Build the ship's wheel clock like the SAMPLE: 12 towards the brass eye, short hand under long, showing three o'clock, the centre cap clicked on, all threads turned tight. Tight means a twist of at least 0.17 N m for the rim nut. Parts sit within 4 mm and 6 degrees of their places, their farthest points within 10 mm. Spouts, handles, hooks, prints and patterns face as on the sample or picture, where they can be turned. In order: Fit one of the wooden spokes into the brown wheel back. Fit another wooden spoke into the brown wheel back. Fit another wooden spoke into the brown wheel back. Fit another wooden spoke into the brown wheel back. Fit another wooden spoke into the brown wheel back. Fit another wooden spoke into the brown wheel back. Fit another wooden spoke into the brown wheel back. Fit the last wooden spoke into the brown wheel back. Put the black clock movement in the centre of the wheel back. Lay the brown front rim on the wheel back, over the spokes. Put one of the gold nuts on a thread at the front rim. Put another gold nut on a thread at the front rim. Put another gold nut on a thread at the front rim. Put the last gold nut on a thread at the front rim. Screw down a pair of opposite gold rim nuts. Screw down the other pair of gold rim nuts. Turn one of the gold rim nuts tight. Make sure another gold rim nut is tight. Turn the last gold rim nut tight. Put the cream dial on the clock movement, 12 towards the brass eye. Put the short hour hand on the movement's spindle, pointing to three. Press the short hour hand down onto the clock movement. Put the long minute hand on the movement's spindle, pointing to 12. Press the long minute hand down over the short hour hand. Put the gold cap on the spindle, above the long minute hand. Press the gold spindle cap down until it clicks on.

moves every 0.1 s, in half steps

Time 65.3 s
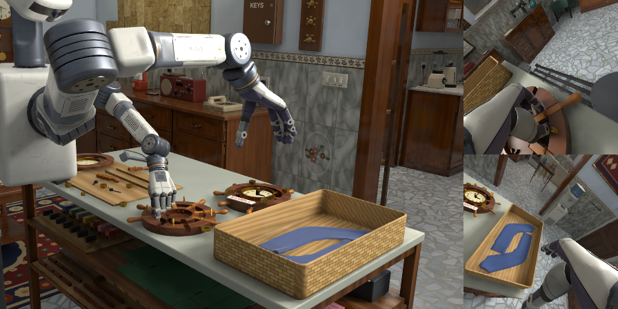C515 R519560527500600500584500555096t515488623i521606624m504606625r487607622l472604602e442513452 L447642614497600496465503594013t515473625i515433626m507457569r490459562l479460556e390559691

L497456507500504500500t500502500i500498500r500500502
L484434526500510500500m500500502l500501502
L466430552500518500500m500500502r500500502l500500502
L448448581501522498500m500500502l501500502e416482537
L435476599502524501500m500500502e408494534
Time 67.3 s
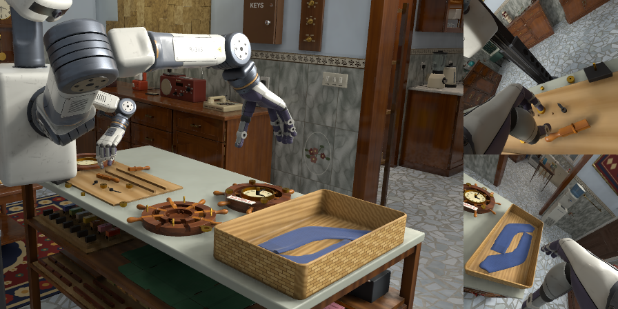C515 R519560527500600500584500555096t515488623i521606624m504606625r487607622l472604602e442513452 L385628706498600500541501591016t515475624i515431626m506457574r490459566l479461560e331553699

L444512586503520503500e497498500
L467522553503516503500
L486524524
L497516507502504501500
hold
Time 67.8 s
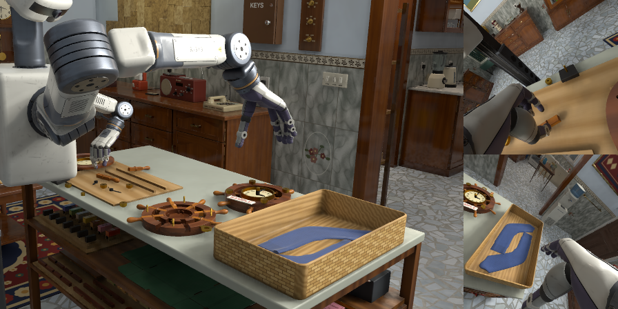C515 R519560527500600500584500555096t515488623i521606624m504606625r487607622l472604602e442513452 L379632716497600501549500587016t515475625i515431626m506457574r490459566l479461560e332553699

hold
hold
L503510500
L506522499501502498500
L506540499
L503548500t500495500i500506500
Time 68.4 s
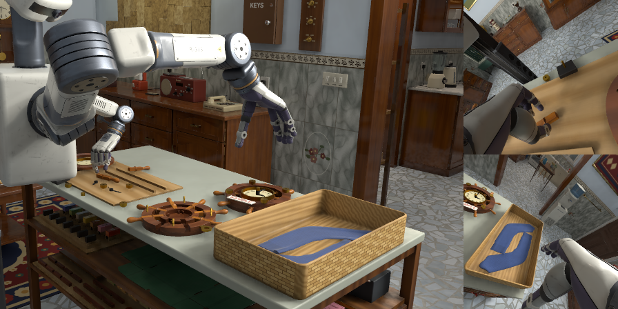C515 R519560526500600500584500555096t515488623i521606624m504606625r487607622l472604602e442513453 L380637715498600502550500587016t515474625i515431626m506457574r490459566l479461560e333554700

L502542501
L500528500t500495500i500507500
L500514500t499495500i500507500
Lt500496500i501507500
Lt500495500i501507500m500500501
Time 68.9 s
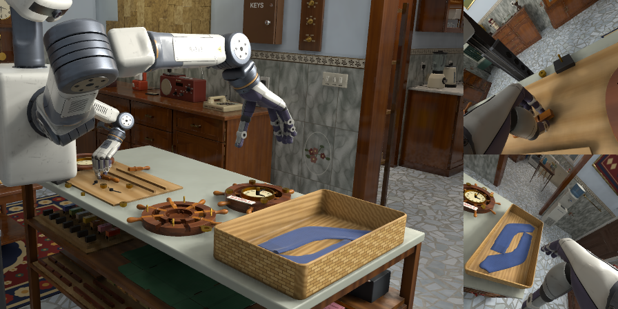C515 R519560526500600500584500555096t515488623i521606624m504606625r487607622l472604602e442513452 L380643716498600502550500587004t515468625i516441626m506457574r490459566l479461560e336557700

Lt500498499i500504499
Lt501493498i501508497m500500499r500500499l500500499
Lt501489496i502511495m500500497r500500497l500500497
Lt501487496i502511496l501500497
L500492500m500500497r500500497
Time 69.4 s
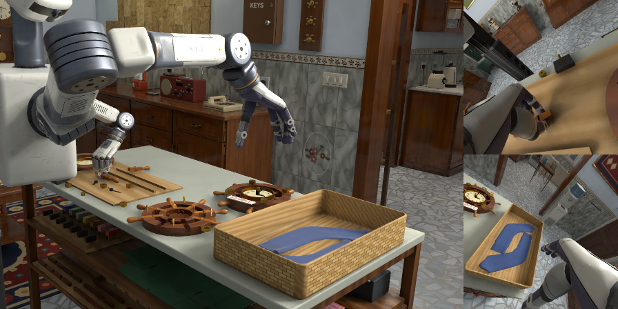C515 R519560527500600500584500555096t515488623i521606624m504606625r487607622l472604602e442513452 L380642716498600502550500587002t515467624i516443626m506457572r490459563l479461557e336557700

L500476500m500500497r500500497l501500497
L506454489500508500500m500500497
L517432473500518500500m500500497r500500497l500500498e492476501
L536432446500528500500m500500497r500500497l500500498e502474501
L552452419497534500500e525482504
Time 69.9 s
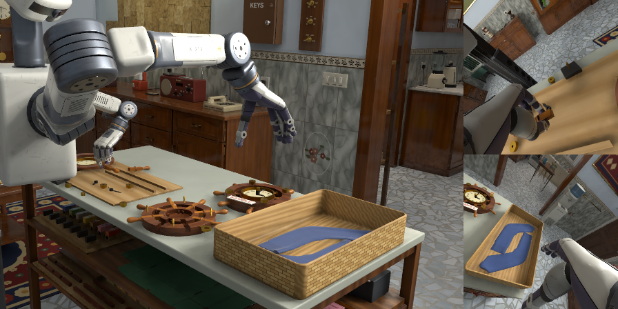C515 R519560527500600500584500555096t515488623i521606624m504606625r487607622l472604602e442513453 L385630709499600502561499579003t515467624i516443626m507456567r490460559l479461553e334552700

L566478399497540500500t502489497m500500497r500499498l500499498e546494506
L571494393497540500500e566498507
L571500393497538500500e580498506
L569500392497538500500m500499498r499499499l500499499
L571500393497538500500
